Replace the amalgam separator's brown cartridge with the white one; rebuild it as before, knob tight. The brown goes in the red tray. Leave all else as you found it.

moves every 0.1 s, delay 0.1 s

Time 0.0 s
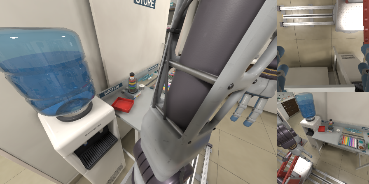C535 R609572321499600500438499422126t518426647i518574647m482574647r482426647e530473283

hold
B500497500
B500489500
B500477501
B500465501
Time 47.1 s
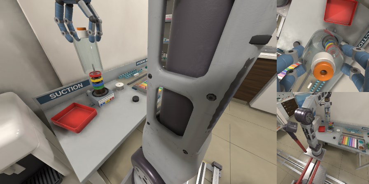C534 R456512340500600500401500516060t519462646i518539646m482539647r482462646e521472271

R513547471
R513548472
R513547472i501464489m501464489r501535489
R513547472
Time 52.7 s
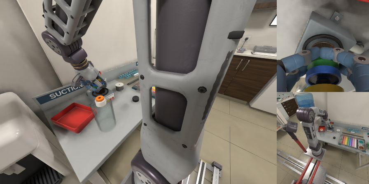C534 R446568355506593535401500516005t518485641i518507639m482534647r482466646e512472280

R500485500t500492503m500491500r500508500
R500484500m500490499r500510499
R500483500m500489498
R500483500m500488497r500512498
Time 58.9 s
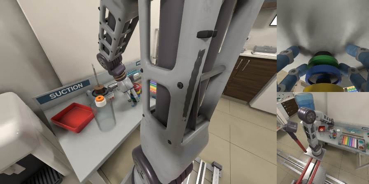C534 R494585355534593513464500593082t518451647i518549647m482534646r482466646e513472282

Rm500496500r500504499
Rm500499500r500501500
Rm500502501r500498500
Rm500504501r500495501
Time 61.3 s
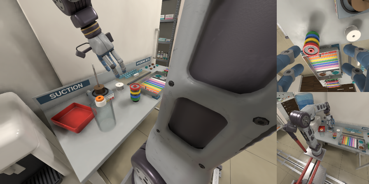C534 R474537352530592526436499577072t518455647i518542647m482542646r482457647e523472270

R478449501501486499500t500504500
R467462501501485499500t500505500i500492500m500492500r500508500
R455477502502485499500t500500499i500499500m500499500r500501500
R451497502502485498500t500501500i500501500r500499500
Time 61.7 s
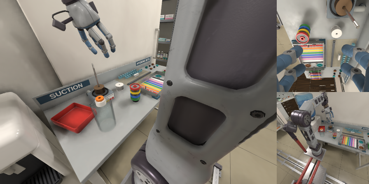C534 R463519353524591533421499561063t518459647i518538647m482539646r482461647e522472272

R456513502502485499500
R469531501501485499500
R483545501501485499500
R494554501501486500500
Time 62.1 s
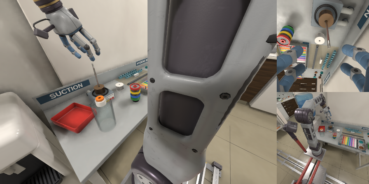C534 R446526354519590540410500543065t518460647i518541647m482540646r482459647e515472277

R499557500501486500500t500499500
R500557500501486500500
R500555500501487500500
R501547502501490500500
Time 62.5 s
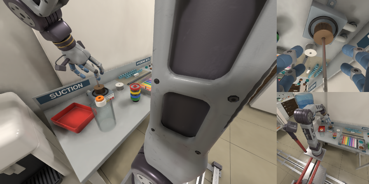C534 R446550354511589544403500524066t518459647i518541647m482540646r482459647e516472276

R501538505501494500500
R502529509500497500500
R502525511t500501500i500499500m500499500r500501500
R502520510t500504500i500496500m500496500r500504500
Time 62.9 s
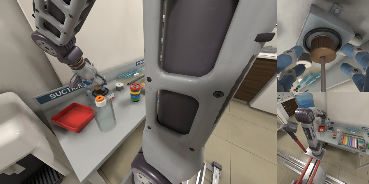C534 R446565356507589545401500516066t518459647i518541647m482540646r482459647e514472278

R501515508t500508500i500492500m500492500r500508500
R501508505t500510500i500490500m500489500r500510500
Rt500511500i500488500m500488500r500512500
R500500500t500511500i500489500m500489500r500512500
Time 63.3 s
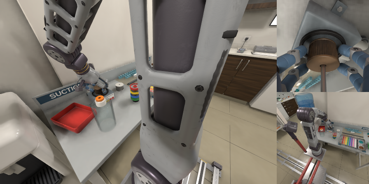C534 R447571359507589545401500516050t518467647i518533647m482532646r482467647e510472280

Rt500507498i500490498m500490498r500510498
Rt500523491i500468487m500467487r500531487
R500496500t500537481i500450470m500449470r500549470
R500488500t500541478i500446465m500445464r500553465
R500476500t499539479m500446465r500552466
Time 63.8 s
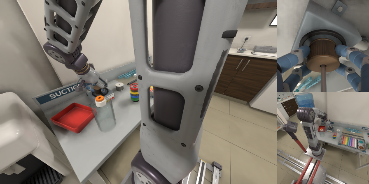C534 R447570359507589545401500516040t519472646i518528646m482528646r482473646e510472280

R500465499t499538480m500447466r500551467
R500450498
R500442498
R500439498
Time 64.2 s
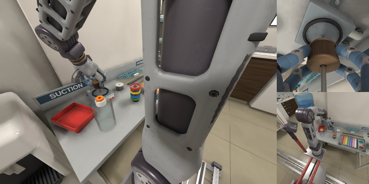C534 R447558359507589545401500516038t520474645i518528646m482528646r482473646e514472278

R500439498
R500439498
R500441498
R500449496
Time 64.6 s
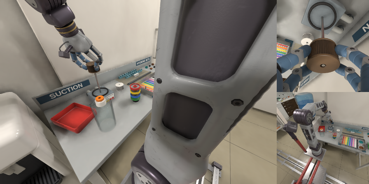C534 R446535359507589545401500516038t520474645i518528646m482528646r482473646e518472275

R498460494501499500500
R494485488500498500500
R490502481499497500500
R485512470498496499500
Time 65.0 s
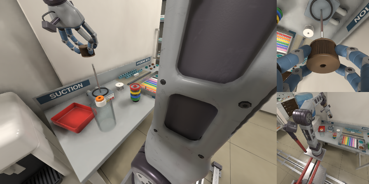C534 R445520356506589545401499514038t520474645i518528646m482528645r482473645e520472274

R481516461498495500500
R479520456498494500500
R479520455497494500500
R479520457497494500500
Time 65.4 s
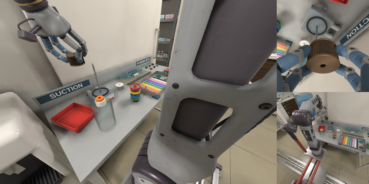C534 R438525342503590544400500508038t520474645i518528646m482528645r482473645e522472273

R480519459497495501500
R484516467498496501500t498536481i501447465m501447466r501551468
R488511477498497500500
R494506487499498500500
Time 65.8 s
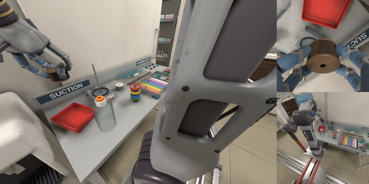C534 R430533325500591542400500501038t520474645i518528646m482528645r482473645e522472274

R498502495499499500500
hold
hold
R500509500
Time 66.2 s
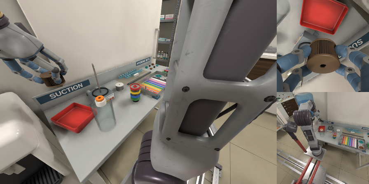C534 R428534321499591540400500499038t519474645i518528646m482528645r482473645e521472275

R500520500
R500534501499500500500i501447465m501447466r501551468
R501543501i501447465m501447466r501551468
R501549501498500500500i501447465m501447466r501551468
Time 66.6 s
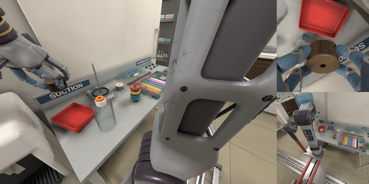C534 R428542322499592540400500499038t519474645i518528646m482528645r482473645e520472275

R502549501i501447465m501447466r501551468
R501544501t498536482i501447465m501447466r501551468
R501537500499500500500i501447465m501447466r501551468
R500533500i501447465m501447466r502551468
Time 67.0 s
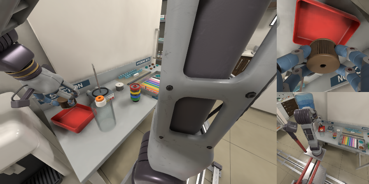C534 R429564322500592538400500499038t519474645i518528646m482528645r482474645e514472276

R500531500i501447465m501447466r502551468
R500528500i502447465m502447466r502551468
R500526500t499529488i501456477m501456478r501542479
R500520500t500510497i501483495m501483495r501516495
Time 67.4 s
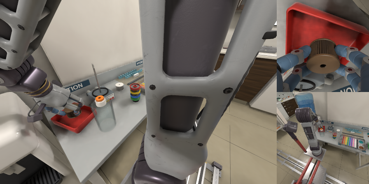C534 R429576322500593538400500499038t519474645i518528646m482528645r482474645e510472277

R500513500t500499500i500500501m500500501r500500501
R500506500i500501500
Rt499500500m500501500r500501500
Rt500500499i500500499r500501499
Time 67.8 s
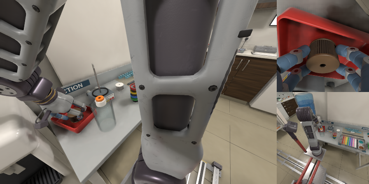C534 R429582322500593538400500499042t520471645i518530647m482530646r482471647e507472278

Rt500498499i500502499m500501499r500499499
Rt500494501i500506500m500504500r500494500
Rt499492501i500507500m500506500r500492500
Rt499494501i500505500r500494500
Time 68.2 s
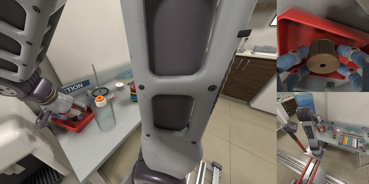C534 R429582322500593538400500499050t519468645i518533646m482533646r482468646e507472278

R500499499t499498500i500502500m500502500r500497500
R500494499
R500488500t500501501
R500479499
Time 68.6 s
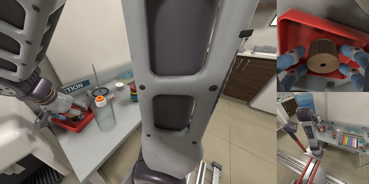C534 R429580322500593538400500499057t518464646i518537646m482536646r482464646e508472278

R500471497
R501469492
R503471491
R508473502
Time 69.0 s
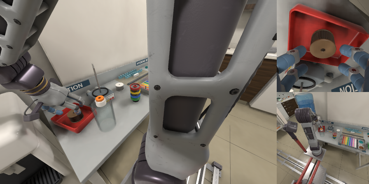C534 R429571320499593538400500499056t518465647i518537646m482536646r482464646e513472277

R513472516501501500500
R518469528501502500500
R520466534501503500500
R521464536502503500500
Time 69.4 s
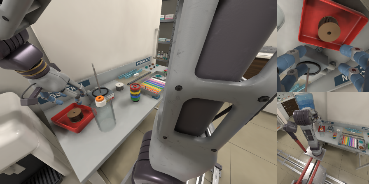C534 R434558325500592538400500500056t518465647i518537646m482536646r482464646e521472274

R521464536
R522463536502502499500
R522464536502502499500
R521464536502502499500
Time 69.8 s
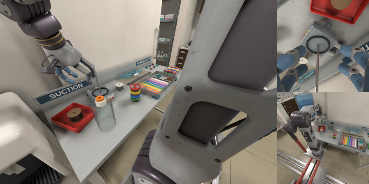C534 R443543341501592539400500503056t518465647i518537646m482536646r482464646e525472271

R521465536502503500500
R522470539502503500500
R524476541502502499500
R525489542502502499500
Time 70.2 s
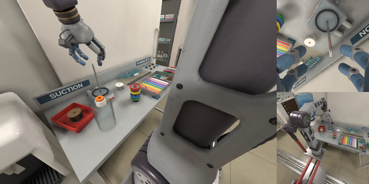C534 R452529356502591541400499506056t518465647i518537646m482536646r482464646e524472270

R524503541502503500500
R520522534502503500500
R514537525502502499500
R511546519502502499500
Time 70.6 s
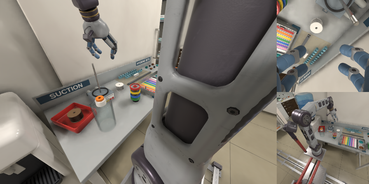C534 R462530373504590543400499510056t518465647i518537646m482536646r482464646e520472272

R509550517502502500500
R509552515501502500500
R509552515501502500500
R508550515502502500500
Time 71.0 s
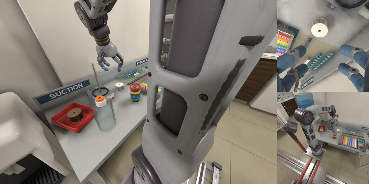C534 R467553381506590544401500513056t518465647i518537646m482536646r482464646e515472279

R507547514502502500500
R506536510
R505524507500501500500
R502512503
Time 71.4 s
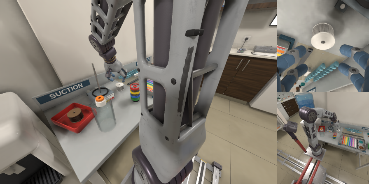C534 R469569386507589546401500515056t518465647i518537646m482536646r482464646e511472285

hold
hold
R500499500
R500501500
R499509501
